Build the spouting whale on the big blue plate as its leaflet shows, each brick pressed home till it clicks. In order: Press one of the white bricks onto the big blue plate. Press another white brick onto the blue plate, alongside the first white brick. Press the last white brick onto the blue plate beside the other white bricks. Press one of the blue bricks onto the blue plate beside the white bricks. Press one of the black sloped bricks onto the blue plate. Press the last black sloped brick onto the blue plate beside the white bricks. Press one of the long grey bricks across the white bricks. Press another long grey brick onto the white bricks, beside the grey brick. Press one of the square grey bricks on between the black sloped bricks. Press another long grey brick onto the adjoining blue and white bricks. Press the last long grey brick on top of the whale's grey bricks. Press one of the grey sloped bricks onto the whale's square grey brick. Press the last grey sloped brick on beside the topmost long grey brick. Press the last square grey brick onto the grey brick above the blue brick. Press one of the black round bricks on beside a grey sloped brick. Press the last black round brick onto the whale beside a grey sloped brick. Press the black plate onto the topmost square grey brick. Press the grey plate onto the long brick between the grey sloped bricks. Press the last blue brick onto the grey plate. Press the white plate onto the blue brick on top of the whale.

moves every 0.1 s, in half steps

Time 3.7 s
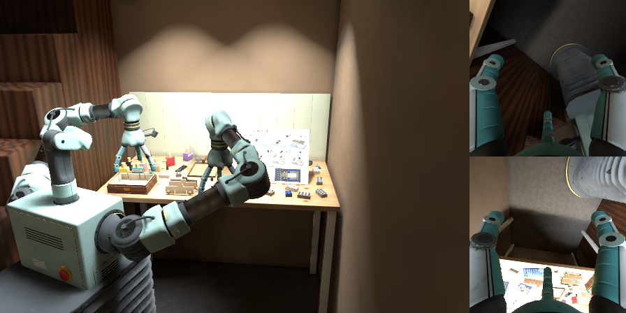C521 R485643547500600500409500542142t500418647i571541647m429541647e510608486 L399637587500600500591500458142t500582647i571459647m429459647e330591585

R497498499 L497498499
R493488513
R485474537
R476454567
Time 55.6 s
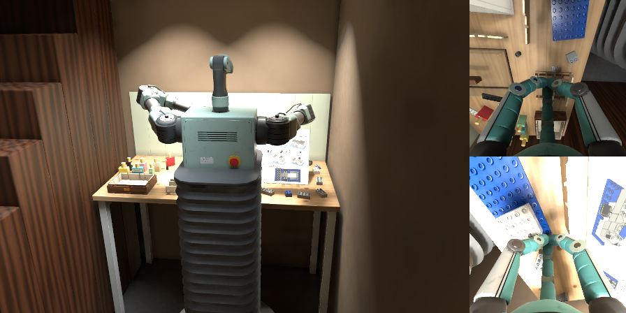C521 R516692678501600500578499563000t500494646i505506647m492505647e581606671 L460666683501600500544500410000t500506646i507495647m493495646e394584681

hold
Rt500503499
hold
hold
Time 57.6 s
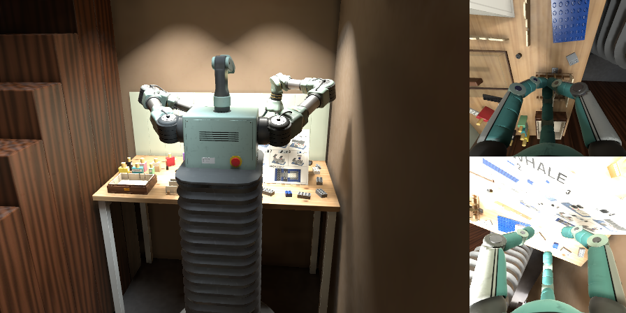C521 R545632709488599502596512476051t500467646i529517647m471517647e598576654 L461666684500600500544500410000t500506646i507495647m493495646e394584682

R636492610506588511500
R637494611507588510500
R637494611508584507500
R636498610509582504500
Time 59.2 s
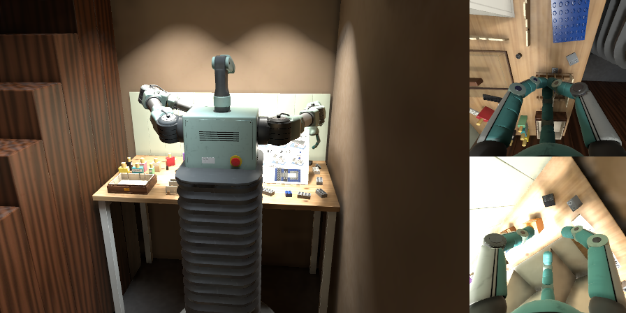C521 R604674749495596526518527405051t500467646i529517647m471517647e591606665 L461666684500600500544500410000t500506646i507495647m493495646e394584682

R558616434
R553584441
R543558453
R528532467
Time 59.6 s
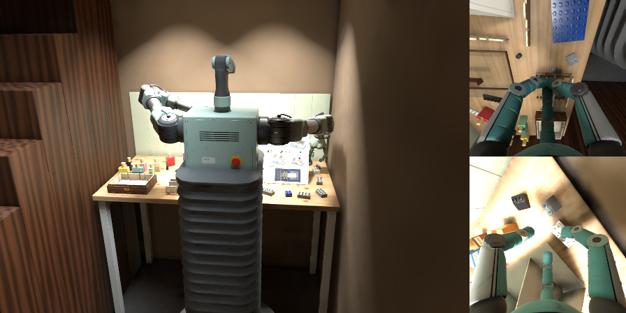C521 R613689740495596527517527405051t500467646i529517647m471517647e600615657 L461665683500600500544500410000t500506646i507495647m493495646e394584682

R517516480
hold
hold
hold
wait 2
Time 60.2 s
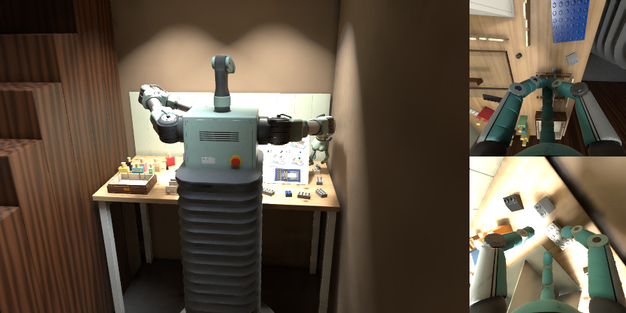C521 R614691739495596526518527405051t500467646i529517647m471517647e601617656 L461666684500600500544500410000t500506646i507495647m493495646e394584682

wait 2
R495494494
R493494495
R495494494
hold
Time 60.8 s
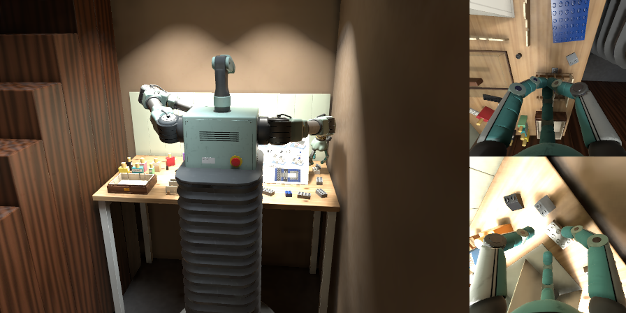C521 R614690739495596526518527405051t500467646i529517647m471517647e601616655 L461666683500600500544500410000t500506646i507495647m493495646e394584682

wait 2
R496504497502502499500
R496516497502504499500
R496530500502506499500
R496538500
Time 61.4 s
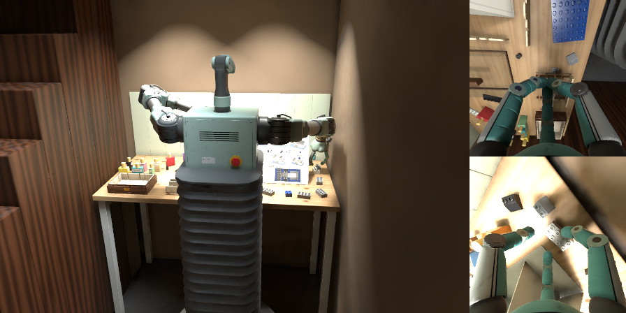C521 R614693739496596527516528405051t500467646i529517647m471517647e601618655 L461666683500600500544500410000t500506646i507495647m493495646e394584682

R495542498500504500500
R496538497
R497530495
R497520495
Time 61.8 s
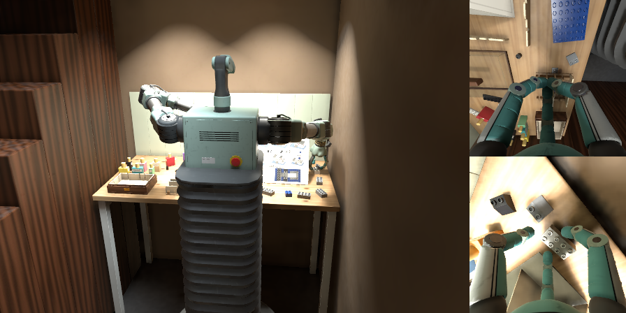C521 R614700739496596527514527405051t500467646i529517647m471517647e597622657 L461666684500600500544500410000t500506646i507495647m493495646e394584682

R495510496 Li495503498
hold
hold
hold
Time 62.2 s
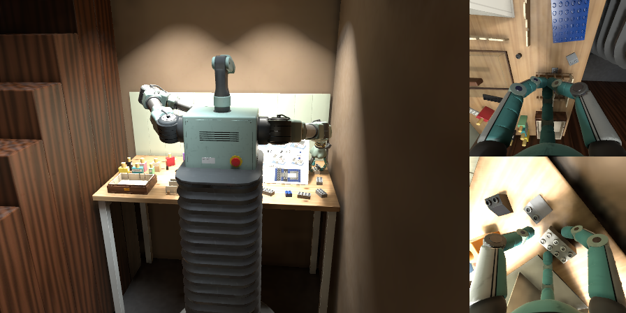C521 R614702739496596527514527405051t500467646i529517647m471517647e596624658 L461666683500600500544500410000t500507646i507495647m493495646e394584682

R497496495
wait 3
Rt500504500i496497500m504498500
Rt500512500i489493500m511494500
hold
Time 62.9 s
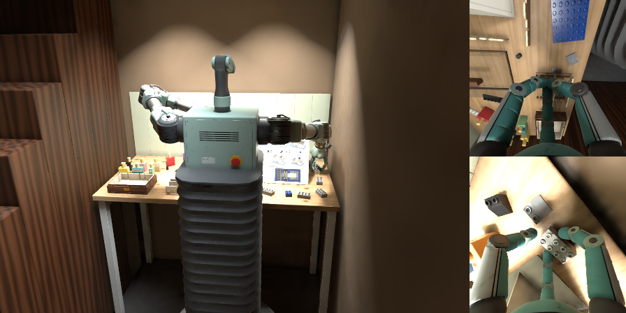C521 R614702739496596527514527405036t500475647i523513647m477513647e596624658 L461666684500600500544500410000t500507646i506495647m493495646e394584682

Rt500503499i494497498m505497498
Rt500502499i493497497m506497497
Rt500501499
Ri494498497
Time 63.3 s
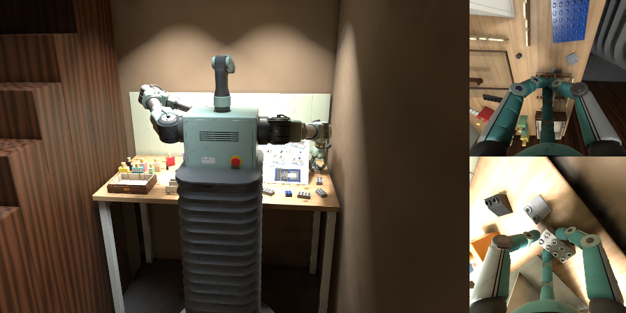C521 R614702739496596527514527405032t500478646i522511647m477511646e596624658 L461666684500600500544500410000t500507646i506495647m493495646e394584682

hold
R495494496 Li495502497
R495490496
R495484496
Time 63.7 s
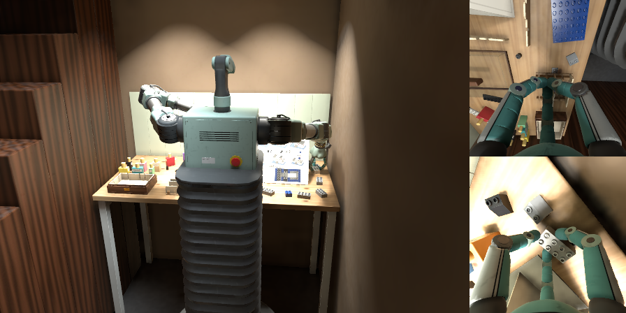C521 R614701739496596527514527405032t500478646i522510646m477511646e596624658 L461666684500600500544500410000t500507646i506495647m493495646e394584682

R497476495
R496470493i495499499
R496468493
R496468493
